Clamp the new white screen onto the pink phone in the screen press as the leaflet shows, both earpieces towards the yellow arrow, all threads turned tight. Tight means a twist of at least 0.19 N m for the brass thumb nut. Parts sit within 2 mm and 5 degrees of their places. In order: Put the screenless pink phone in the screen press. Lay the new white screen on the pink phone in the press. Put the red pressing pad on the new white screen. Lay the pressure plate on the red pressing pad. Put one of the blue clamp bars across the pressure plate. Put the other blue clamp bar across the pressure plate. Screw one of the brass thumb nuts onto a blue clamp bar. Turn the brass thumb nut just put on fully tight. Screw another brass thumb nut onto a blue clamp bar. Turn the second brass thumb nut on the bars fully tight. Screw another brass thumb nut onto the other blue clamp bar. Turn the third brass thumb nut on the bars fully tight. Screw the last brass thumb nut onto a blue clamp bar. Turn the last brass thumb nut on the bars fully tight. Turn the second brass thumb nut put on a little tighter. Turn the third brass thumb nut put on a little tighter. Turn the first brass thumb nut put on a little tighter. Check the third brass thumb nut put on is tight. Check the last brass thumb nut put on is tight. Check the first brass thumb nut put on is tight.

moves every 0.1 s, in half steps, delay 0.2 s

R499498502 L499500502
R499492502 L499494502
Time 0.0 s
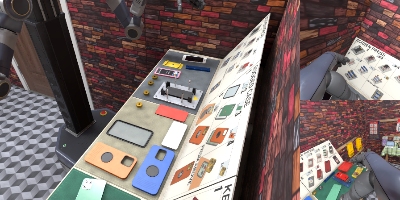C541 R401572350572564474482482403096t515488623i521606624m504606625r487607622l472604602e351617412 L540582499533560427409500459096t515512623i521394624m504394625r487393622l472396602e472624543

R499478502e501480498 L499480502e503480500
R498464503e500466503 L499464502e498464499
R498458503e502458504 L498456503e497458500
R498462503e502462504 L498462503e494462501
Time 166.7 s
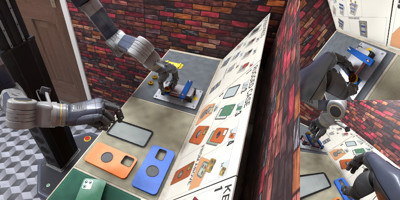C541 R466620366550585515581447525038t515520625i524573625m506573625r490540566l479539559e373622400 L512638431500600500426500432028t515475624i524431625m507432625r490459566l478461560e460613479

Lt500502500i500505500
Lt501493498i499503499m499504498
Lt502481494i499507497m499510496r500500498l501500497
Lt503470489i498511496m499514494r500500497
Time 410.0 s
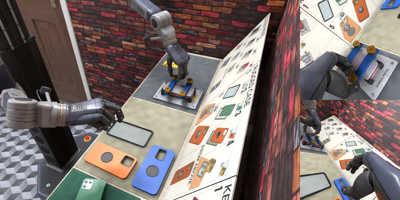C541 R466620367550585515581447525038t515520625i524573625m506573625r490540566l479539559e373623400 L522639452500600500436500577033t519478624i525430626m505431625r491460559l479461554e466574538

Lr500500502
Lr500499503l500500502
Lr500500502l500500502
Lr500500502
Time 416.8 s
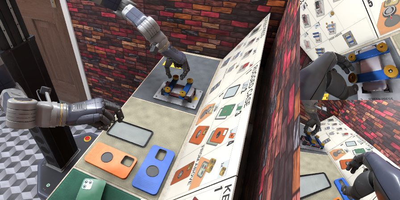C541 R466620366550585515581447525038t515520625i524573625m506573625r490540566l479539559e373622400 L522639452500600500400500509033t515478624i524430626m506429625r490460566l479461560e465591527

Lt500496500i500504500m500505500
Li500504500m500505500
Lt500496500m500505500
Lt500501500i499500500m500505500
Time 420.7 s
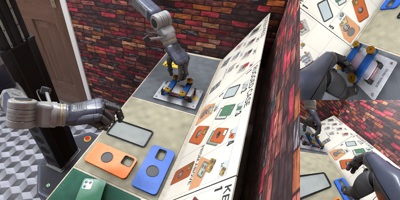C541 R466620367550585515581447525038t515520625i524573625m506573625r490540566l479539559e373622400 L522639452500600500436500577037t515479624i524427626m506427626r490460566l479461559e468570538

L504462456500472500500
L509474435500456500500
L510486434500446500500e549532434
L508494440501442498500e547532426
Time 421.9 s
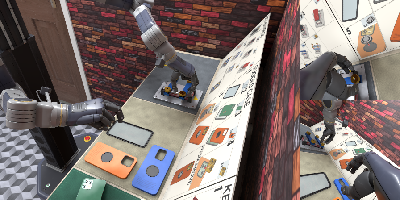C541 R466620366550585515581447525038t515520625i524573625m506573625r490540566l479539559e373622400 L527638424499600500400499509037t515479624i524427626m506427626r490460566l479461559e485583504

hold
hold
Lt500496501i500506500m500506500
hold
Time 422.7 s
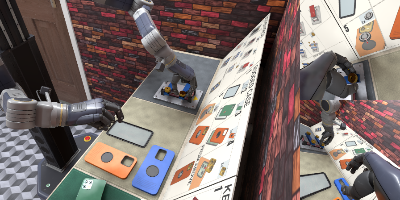C541 R466620366550585515581447525038t515520625i524573625m506573625r490540566l479539559e373622400 L527639424500600500400500509027t515475625i524433626m506433626r490460566l479461559e485583504

Lt500500499i500502500
Lt501487496i499507498m500506497r500500499l500500499
Lt502473490i498513495m499511494r500500497l500500498
Lt503468488i497515494m499514493
L497498500500518500500t503474491i497512495m499511495r500500497l501500497
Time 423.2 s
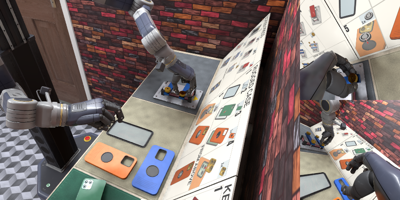C541 R466620366550585515581447525038t515520625i524573625m506573625r490540566l479539559e373622400 L527639424499600500400499509019t515472624i524438626m506439625r490460565l479461559e485583504

L497498498500560500500r500500497e497474547
L495498497498588499500l501499497
L494498498498590499500t501474490i498513495r500500497e500452549
L493498495500580500500t499472489i498516494m500512494l500500498
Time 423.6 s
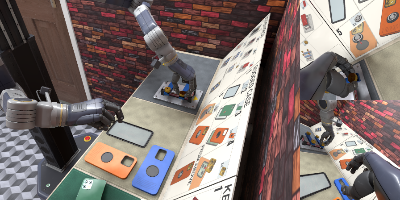C541 R466620367550585515581447525038t515520625i524573625m506573625r490540566l479539559e373623400 L527639424500600501411500545017t519470624i523437625m505439625r490460561l479461555e484579512

L493496495500554500500t496470487i498519493m500513493r500499497l500500498
L493496495497522500500t494469486i497520492m500513493l500500498
Lt492470487i497519493r500499498l500499498
Lt492471487i497515494r500499498
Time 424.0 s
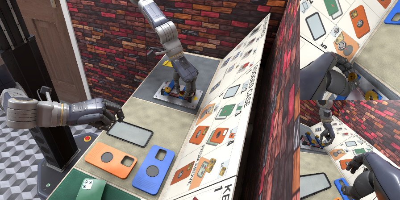C541 R466620367550585515581447525038t515520625i524573625m506573625r490540566l479539559e373622400 L526639423500600500435500576014t523468624i524439625m505439625r490459558l479460553e485572517

Lm501515493l500499499
Lt494469486m501517492l500499499
Lr499499499
L500496503t493469486m500517492
hold
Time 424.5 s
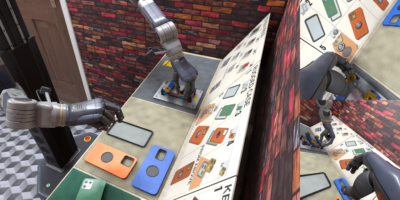C541 R466620366550585515581447525038t515520625i524573625m506573625r490540566l479539559e373622400 L526639423500600500435500576014t520468624i523440624m506438625r490458556l478459551e485572517

hold
Lt496481493i499508497m500511495
Lt499497499i500501499m500502499
Lt500501500i500499500m500499500
Lt499502500i500498500m500498500
Lt499503500i499497500m500497500
Lt498506500i500494500m500494500r500501502l500501501
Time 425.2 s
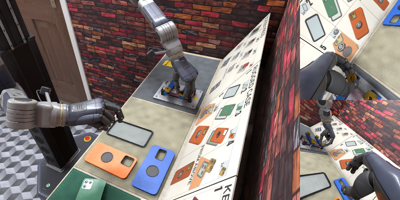C541 R466620366550585515581447525038t515520625i524573625m506573625r490540566l479539559e373622400 L526639423500600500435500576018t521470624i524438625m506437625r490458556l478459551e485572517

Lt496509500i500490500m500492500r501503503l501502503
Lt496507500r500501506l501502505
Lt496503500i500495501m500497500r500501504
Lr500500503
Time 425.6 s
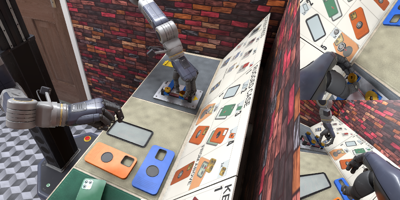C541 R466620367550585515581447525038t515520625i524573625m506573625r490540566l479539559e373622400 L526639424500600500436500576033t518477624i523430625m506429625r490460558l478460553e485572517

Lr500500502l500500502
Lr500500502
Lr500500502l500500502
Lr500500502l500500502
Lr500500502
Lr500500502l500500502
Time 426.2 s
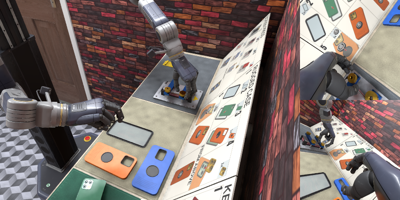C541 R466620366550585515581447525038t515520625i524573625m506573625r490540566l479539559e373622400 L526639424500600500436500576037t515479624i523427626m506428625r490460564l478461558e485572517

hold
L496500499
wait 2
L498498499
hold
L498496499
L499476502500498500500
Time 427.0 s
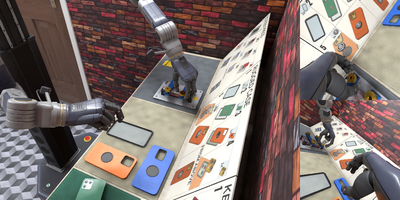C541 R466620366550585515581447525038t515520625i524573625m506573625r490540566l479539559e373622400 L526639423500600500436500577037t515479624i523427626m506428625r490460566l478461560e485572517

L501450508500494500500e505470511
L513452531500472500500
L523472555500448500500
L526488560500436500500
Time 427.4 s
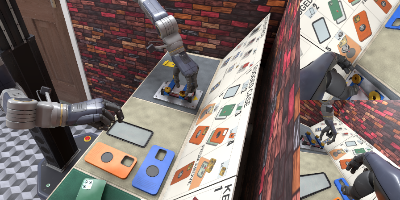C541 R466620366550585515581447525038t515520625i524573625m506573625r490540566l479539559e373622400 L528632426500600500429500570037t515479624i523427626m506428625r490460566l478461560e485568519

L525496554500432500500e493516503
L527506556502434501500
L530518562503438500500
L520534545501458498500
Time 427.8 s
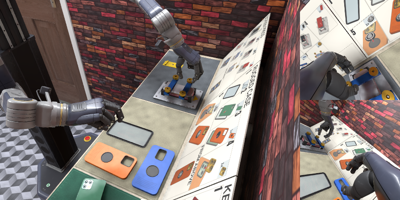C541 R466620367550585515581447525038t515520625i524573625m506573625r490540566l479539559e373623400 L534631439499600499404500528037t515479624i523427626m506428625r490460566l478461560e482572521

L506546519501482498500
L499536504
L497514498e502502494
Le504494498
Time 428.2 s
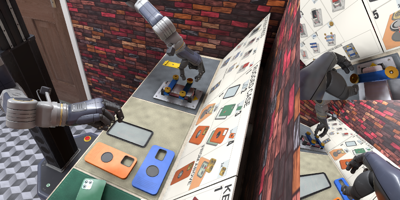C541 R466620367550585515581447525038t515520625i524573625m506573625r490540566l479539559e373623400 L537639445500600500400500508037t515479624i523427626m506428625r490460566l478461560e480578521

hold
Lt500498500i500504500m500503500
Lt500496500i500506500m500505500
Lt500496500i500506500m500505500
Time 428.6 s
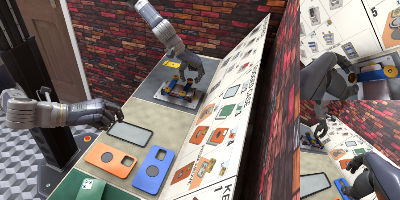C541 R466620366550585515581447525038t515520625i524573625m506573625r490540566l479539559e373623400 L537639445500600500400500509036t515479624i523428626m506428625r490460566l478461560e480577520

Lt500496500i500506500m500505500
Lt499496500i500506500m500505500
Li500506500m500505500
Lt500496500i500507500m500505500
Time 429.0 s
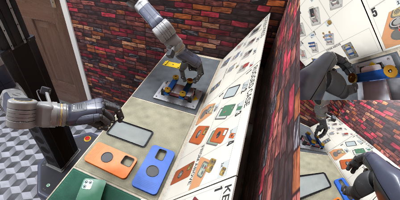C541 R466620366550585515581447525038t515520625i524573625m506573625r490540566l479539559e373623400 L537639445500600500400500509024t515474624i523436626m506434625r490460566l478461560e480577520

Lt500501500i500501499m500505500
Lt500496499i500505498m500502499
Lt502482495i498511496m499508496r500499498l501500498
Lt503469488i497517494m499513493r500500497
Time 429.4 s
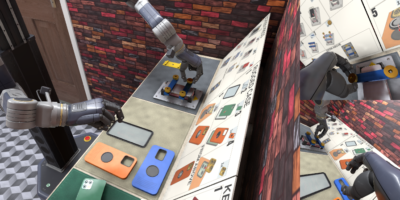C541 R466620366550585515581447525038t515520625i524573625m506573625r490540566l479539559e373623400 L537639445500600500400500509021t515474624i524437626m506438626r490460566l478461560e480577520

Lt504465486i497519493m499515492l501499497
L497498500500502500500i497520493m500515493r500500497l501500497
L498498499500534500500t504472490i497517494m500512495r500500497
L497498498499574502500t503477492i496514495m500510496r500500497l500500498e491462538
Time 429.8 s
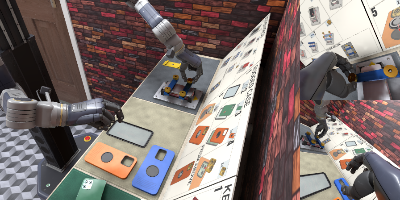C541 R466620367550585515581447525038t515520625i524573625m506573625r490540566l479539559e373623400 L536639445500600500400500509016t514470624i526439626m506439624r490460563l479460557e480577521

L495498497499582502500t502475491i495514495r500500497l500500498e503432534
L492498497500570500500t500472489i496516493m499512494l500500498
L492498497500560500500t498470487i496519492m500513494r500499497l500499498
L492498497498552499500t496468486i496522491m500513493l500499498
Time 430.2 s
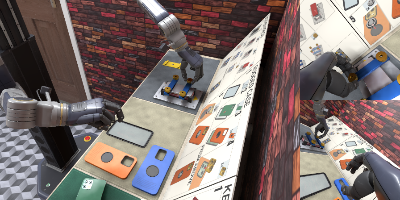C541 R466620367550585515581447525038t515520625i524573625m506573625r490540566l479539559e373623400 L537639445500600501419499558016t521470624i524438626m505440624r490460560l479461554e480566527

L493498495498532499500i496521492l500499498e503488500
Lt493470487i497519493m500515493r500499498l500499498e505492496
Li498517493
hold
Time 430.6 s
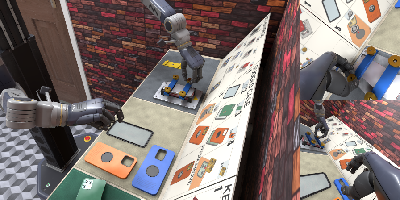C541 R466620366550585515581447525038t515520625i524573625m506573625r490540566l479539559e373622400 L536639444500600500435500576014t522469624i524441625m506439625r490459557l478459552e481562528

Lt497478492i497511496m500511495
L496498502t498493498i499503499m500504498
Lt500501500i500499500m500499500r500500501
Lt500502500i500498500m500498500
Lt500504500i500498500m500498500
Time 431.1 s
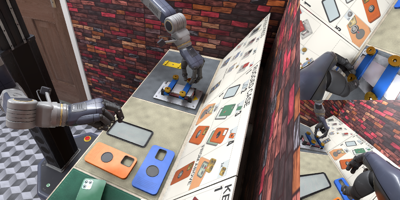C541 R466620366550585515581447525038t515520625i524573625m506573625r490540566l479539559e373623400 L536639444500600500435500576015t522469624i525440626m506438625r490458556l478459551e481562528

Lt499504500i500496500m500497500l500500501
Lt496509500i500488499m500490499r500502503l500500503
Lt495506500i499487499m500489499r500501506l500501503
L498498499t495504501i499492500m500493500l501502506
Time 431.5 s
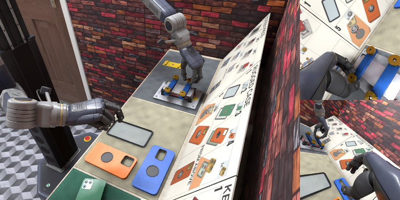C541 R466620367550585515581447525038t515520625i524573625m506573625r490540566l479539559e373623400 L536639445500600500435500576026t521475624i525434626m506433625r491459558l478459552e481562528

Li499499500m500499500r500500504l500501503
Lt498500500l500500503
Lm500502500r499500502l500500502
Lr499500502l501501503
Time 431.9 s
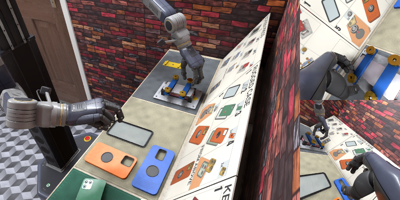C541 R466620367550585515581447525038t515520625i524573625m506573625r490540566l479539559e373623400 L536639445500600500435500576036t516478624i524427625m506427625r490460564l478460558e481562528

hold
Lr500500501
L497498500500496500500
L497500500500474500500t500496500i499502500m500502500l500500499e492528501
L499500502500450500500t499501500i500499500m500499500l500499500e481564499
L500498500500440500500t500495500i500502500m500502500l500500499e474590489
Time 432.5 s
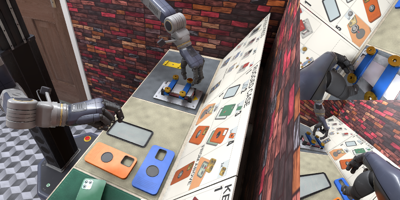C541 R466620367550585515581447525038t515520625i524573625m506573625r490540566l479539559e373623400 L536639445500600500429500571035t516478624i524428625m506428625r490460566l479461559e480564528

L502498501500428500500t499501500i500500501m500500501l500500501
L502498501501412498500i500501500
L500498500501428498500
L497498498501466498500
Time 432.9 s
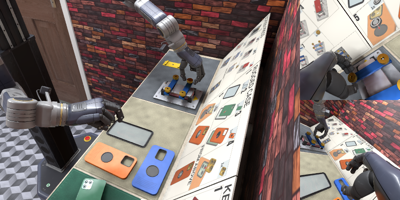C541 R466620367550585515581447525038t515520625i524573625m506573625r490540566l479539559e373622400 L537639445499600500403500524033t515477624i524428626m506428626r490460566l478461560e476581523

hold
L497498500
Lm500502499
L497498500500500500500t500496500i500504500m500506499
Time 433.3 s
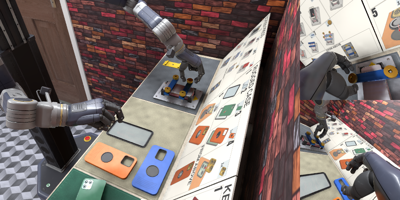C541 R466620366550585515581447525038t515520625i524573625m506573625r490540566l479539559e373622400 L537639445500600500400500509034t515478624i524429625m506428626r490460566l478461560e477583520

hold
Lt500496500i500504500m500505500
Lt500496500i500504500m500504500
Li500504500m500504500
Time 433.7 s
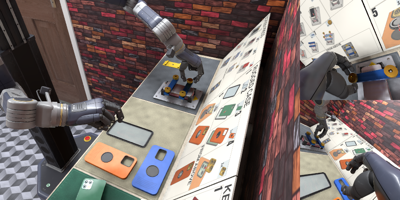C541 R466620366550585515581447525038t515520625i524573625m506573625r490540566l479539559e373622400 L537639445500600500400500509026t515474624i524432625m506434625r490460566l478461560e477583520

Lt500496500i500504500m500504500
Lt500501500i500504500m500504500
L498500499t500498500i500501500m500501500
Lt502485496i499506498m500506497r500500499l501500498
Lt503471490i498511496m499511495r500500497l501500497
Lt504465485i498515494m499515493
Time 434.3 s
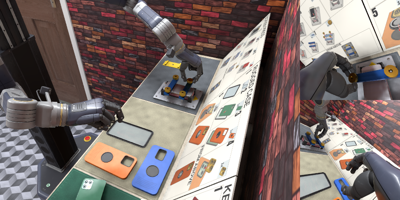C541 R466620366550585515581447525038t515520625i524573625m506573625r490540566l479539559e373622400 L537639445500600500400500509021t515473625i524437625m506438625r490460566l478461560e477583520

L498498499i498515494r500500497l501500497
L498498499500526500500t505467486i497517494m500515493r500500497
L500498497500566500500l501500498
L498498499500584500500i497518494m500513494r500500497l500500498e497450542
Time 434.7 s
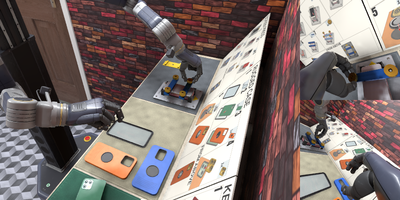C541 R466620367550585515581447525038t515520625i524573625m506573625r490540566l479539559e373622400 L536639445500600500401500511016t514469624i524437625m505440624r490460562l479461556e476583521

L497498498500578500500t501467485l500500498
L498498496500570500500t497468486i497520493m500510495r500499497l500500498
L497498493498556499500
L496496495498530499500t491469486i497521492r500499498l500499498
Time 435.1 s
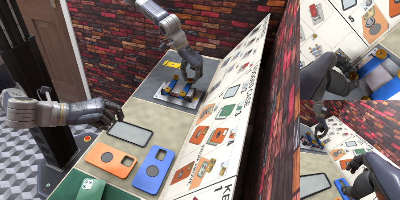C541 R466620367550585515581447525038t515520625i524573625m506573625r490540566l479539559e373622400 L537639446500600501422499562014t524468624i524435626m505443623r490460559l479461554e477573528

hold
Lt487469486m500507496r500499499
hold
Lt496481494i499513496m500504498l500499500
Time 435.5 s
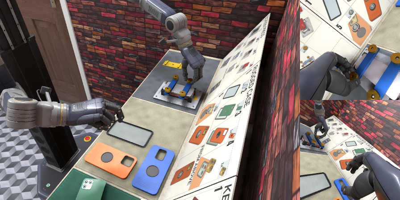C541 R466620367550585515581447525038t515520625i524573625m506573625r490540566l479539559e373622400 L537639446500600500435500576013t526468624i524435626m505444623r490459557l479460552e477572529

Lt499497499i499502499m500501499l500500501
Lt500501500i499499500m501499500r500501500l500501500
Lt499502500i499497500m500497500l500501500
Lt499503500i500496500m500496500
Lt497506500i500494500m500491500r500500502l500500501
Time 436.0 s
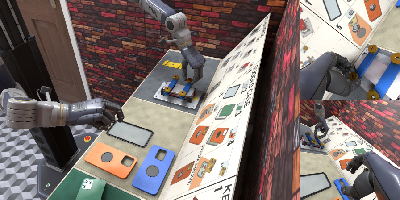C541 R466620367550585515581447525038t515520625i524573625m506573625r490540566l479539559e373622400 L537639446500600500435500576018t527471624i523434626m505442624r491459557l478460552e477572529

Lt492509500i500494500m501486501r500500504
L497500500t491507500m502486501r500501504l501501505
Lt493503500i500499499m501493501r500500506l501501504
Lt496500501
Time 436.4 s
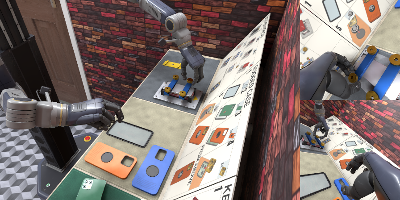C541 R466620366550585515581447525038t515520625i524573625m506573625r490540566l479539559e373622400 L537639445500600500436500576035t520478624i523427626m506429624r491460560l478461554e477572528

Lt498500501l500500502
Lt498500500r499500502l500500502
Li500500501
Ll500500502
Lr500500501
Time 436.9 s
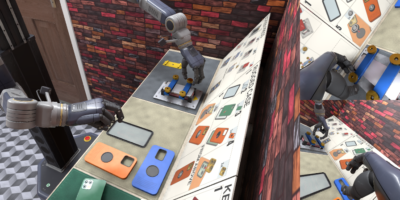C541 R466620367550585515581447525038t515520625i524573625m506573625r490540566l479539559e373622400 L537639445500600500435500576037t515479624i523427625m506427625r490460565l478461558e477572528

L497488500
L494464501500496500500e505474506
L485452504500484500500e495482514
L466466513502460501500e477518518
L456482518500442500500e471538514
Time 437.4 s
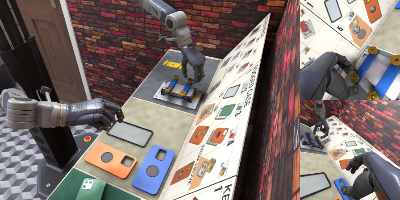C541 R466620367550585515581447525038t515520625i524573625m506573625r490540566l479539559e373622400 L536634446500600500433500575037t515479624i523428626m506427625r490460566l478461559e476569530

L460492519500434500500
L464500516500434500500
L459510517500434500500
L460522516501444498500e489544480
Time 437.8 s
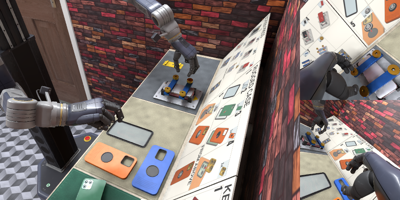C541 R466620367550585515581447525038t515520625i524573625m506573625r490540566l479539559e373622400 L528631449500600500408500540037t515479624i523428626m506427625r490460566l478461559e471578532

L475538507503470500500e493532485
L490542500502490501500e495520489
L496524499e496510495
L497506500
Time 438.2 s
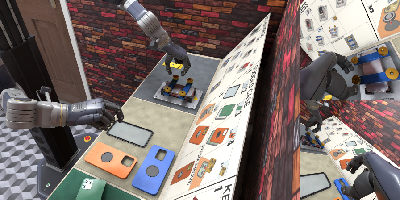C541 R466620366550585515581447525038t515520625i524573625m506573625r490540566l479539559e373622400 L522636452500600500400500509037t515479624i523428626m506427625r490460566l478461559e469585529

hold
hold
Lt500496500i500506499m500504500
hold
Li500506500
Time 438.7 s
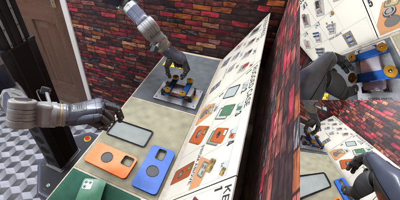C541 R466620366550585515581447525038t515520625i524573625m506573625r490540566l479539559e373622400 L522639452500600500400500508035t515479624i523429626m506428625r490460566l478461559e468586529

Lt500497500i500504500m500504500
Lt500497500i500504500m500504500
Lt500497500i500505500
Lt500497500i500505500m500504500
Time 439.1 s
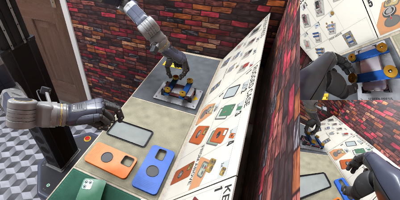C541 R466620367550585515581447525038t515520625i524573625m506573625r490540566l479539559e373622400 L522639452500600500400500508025t515474624i523435625m506433625r490460566l478461559e468586529

Lt500496500i500499500m500504500
Lt500501500
Lm500504500
Lt500495499i500504499m500501499
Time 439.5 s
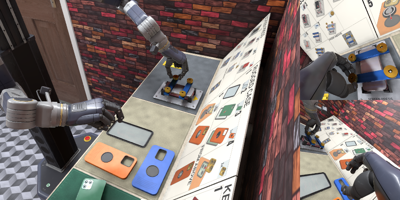C541 R466620366550585515581447525038t515520625i524573625m506573625r490540566l479539559e373622400 L522639452500600500400500508021t515473624i524436626m506437625r490460566l478461559e468586529

Lt501482495i499511497m500507497r500499498l501499498
Lt502476492i498513496m500509495r500500497
Lm500510496l501499497
L498498499500516500500t503477492i498512496m499510496r500500497
L498500499500558500500r500500497l501500498
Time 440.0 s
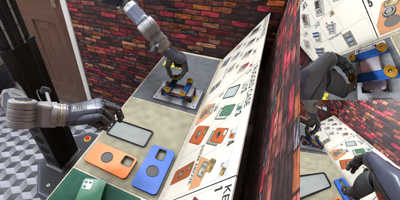C541 R466620367550585515581447525038t515520625i524573625m506573625r490540566l479539559e373622400 L522639452500600500400500508018t515470624i524437625m507438624r490460564l479460557e468586529

L497500498500586500500t502477492r500500497l500500498e500426549
L495498497500584500500t500475491i498513496r500500497l500500498
L492500494499576502500t497473489i497516494m500510495l500500498
L493498495497560500500t495471488i497519493m501511495r500499497l500499498
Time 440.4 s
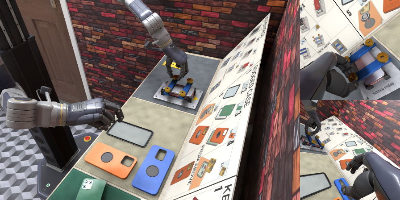C541 R466620367550585515581447525038t515520625i524573625m506573625r490540566l479539559e373622400 L522639452500600501414499551016t521469624i524436625m505440624r490460561l479460555e467577535

L495496497498530499500t493471487m501514493l500499498e512464501
Lr500499498l500499498
Lt492471487r500499498
hold
